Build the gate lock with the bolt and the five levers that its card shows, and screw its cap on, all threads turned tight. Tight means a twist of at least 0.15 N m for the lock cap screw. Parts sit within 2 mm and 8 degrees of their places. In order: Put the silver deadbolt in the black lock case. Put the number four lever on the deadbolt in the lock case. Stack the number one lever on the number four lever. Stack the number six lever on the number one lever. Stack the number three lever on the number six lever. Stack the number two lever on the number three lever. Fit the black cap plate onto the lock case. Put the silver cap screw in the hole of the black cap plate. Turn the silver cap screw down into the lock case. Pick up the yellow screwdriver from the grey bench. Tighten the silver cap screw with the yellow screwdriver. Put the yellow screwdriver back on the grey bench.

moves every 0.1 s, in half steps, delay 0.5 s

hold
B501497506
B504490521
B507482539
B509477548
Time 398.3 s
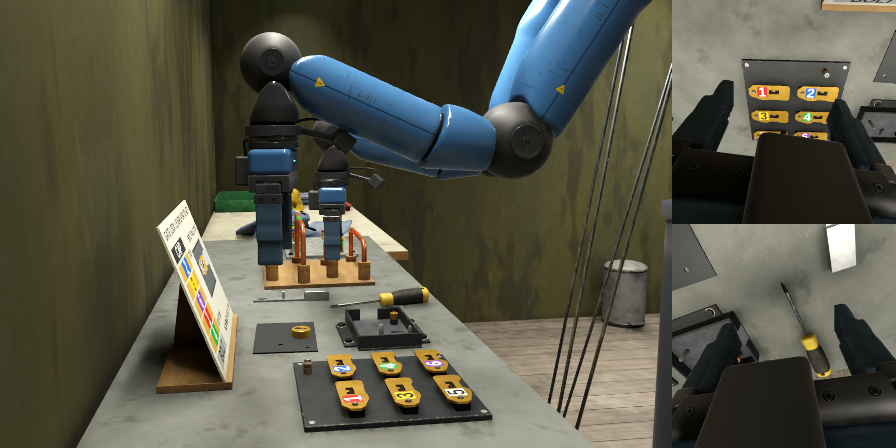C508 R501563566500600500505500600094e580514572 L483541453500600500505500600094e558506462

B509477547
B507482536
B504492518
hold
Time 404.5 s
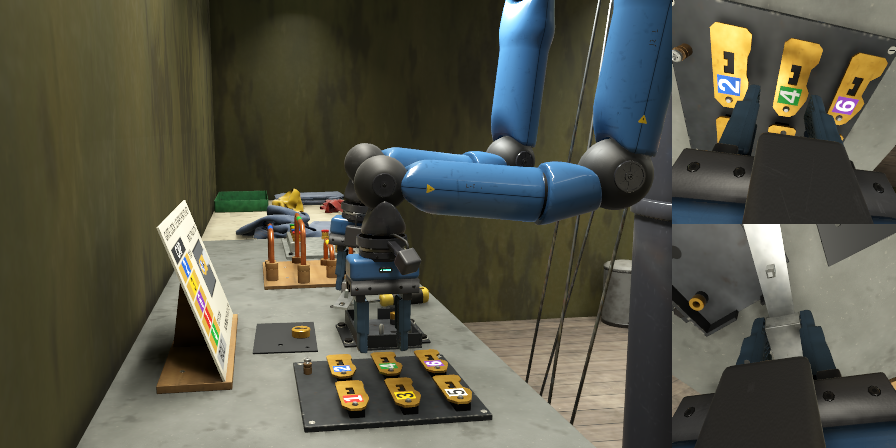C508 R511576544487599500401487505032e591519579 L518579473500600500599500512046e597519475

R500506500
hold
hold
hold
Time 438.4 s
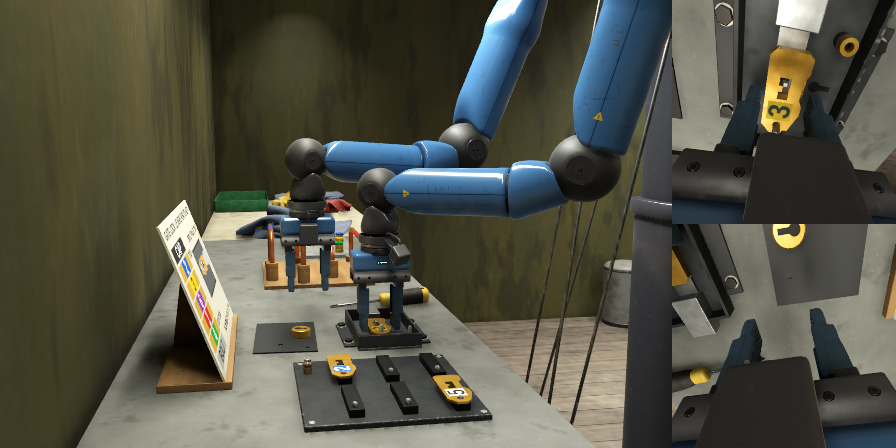C508 R489574541500600500401500489050e564512570 L520586521500600500599500511044e591517485

L464498396
L462506389
L460506387
L462506389
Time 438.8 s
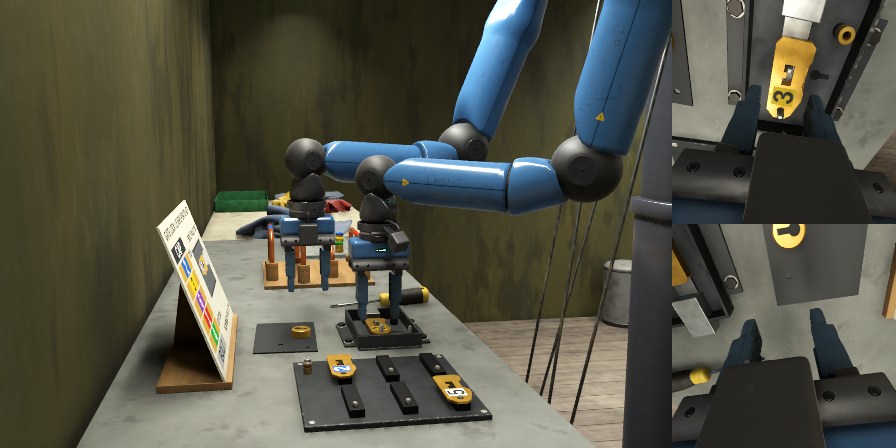C508 R489574542500600500401500489050e564512570 L518578514500600500599500511044e592517483

L463506398
L472504423
L481502450
L492500475
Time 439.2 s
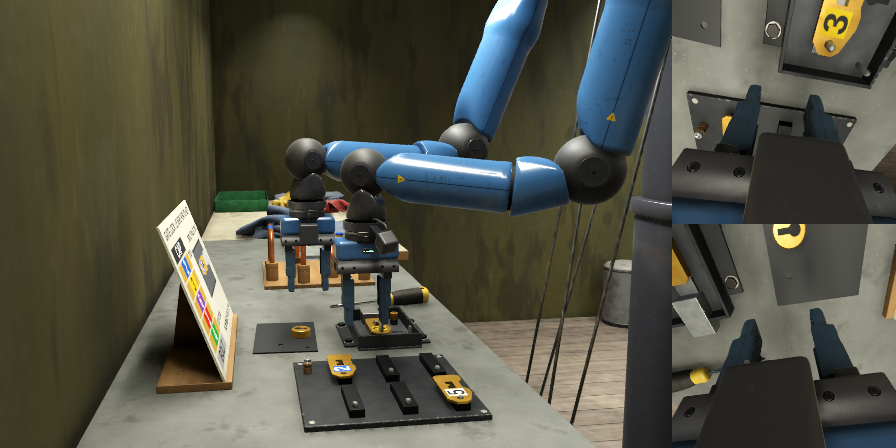C508 R489574541500600500401500489050e564512570 L511578493500600501599500511044e589517478

hold
L502500500
hold
L500502502
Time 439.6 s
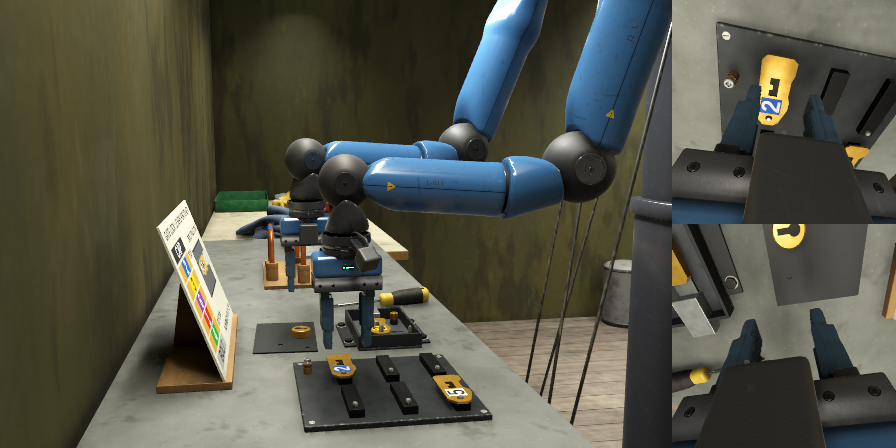C508 R489574541500600500401500489050e564512570 L504579474500600501599500511044e584516474

L499514504
L497524503
L499528504
L500528502
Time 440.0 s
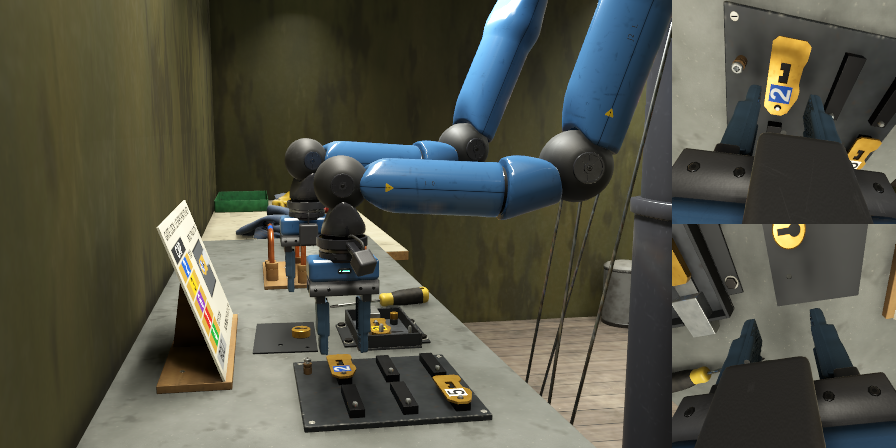C508 R489574541500600500401500489050e564512570 L504579472500600500599500511044e583516474

L500518500
hold
hold
L500498500500500500460
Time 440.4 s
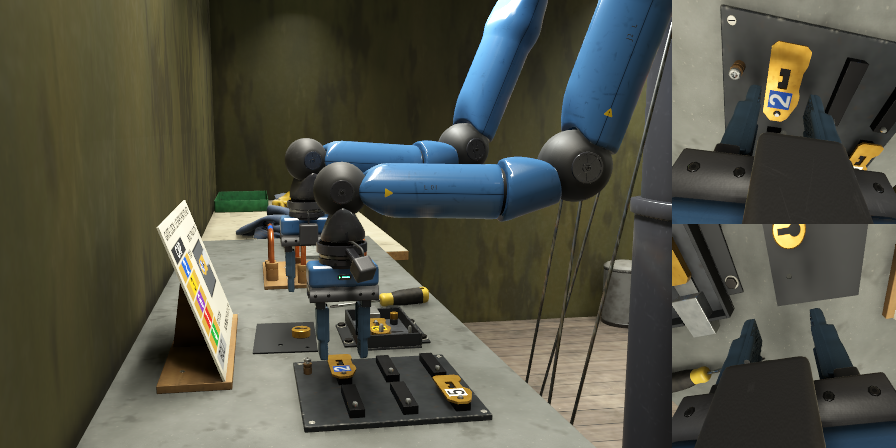C508 R489574541500600500401500489050e564512570 L503583473500600500599500511044e583515474

L500498500500500500460
L500500500500500500460
L500500500500500500463
hold
hold
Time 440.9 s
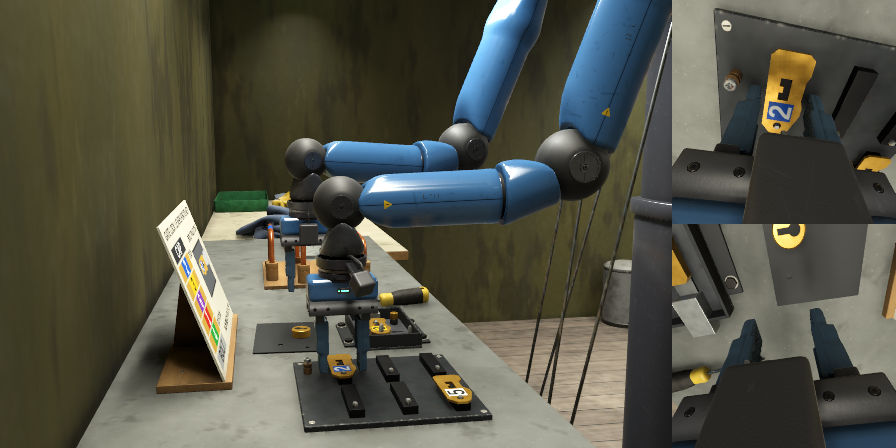C508 R489574541500600500401500489050e564512570 L503586473500600500599500511044e582515474

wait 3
L500484500
L503470505
L511464530
L521468557
L530480580
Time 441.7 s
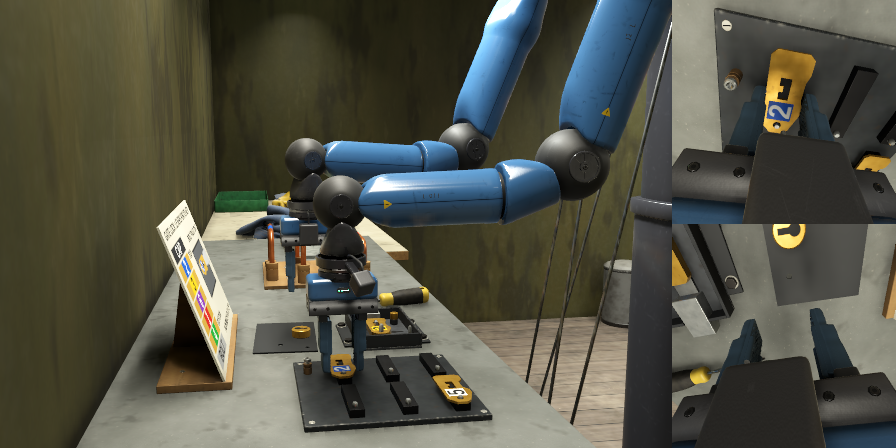C508 R489574541500600500401500489050e564512570 L503586473500600500599500511035e582515474

L534492595
L537500602
L537500602
L537500600
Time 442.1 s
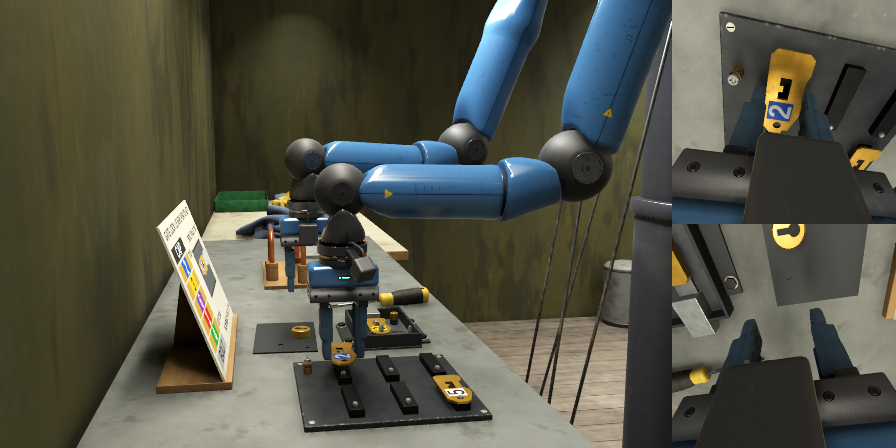C508 R489574541500600500401500489050e564512570 L505580477500600500599500511035e585516476

L536500597
L527500581
L520502559
L514504536
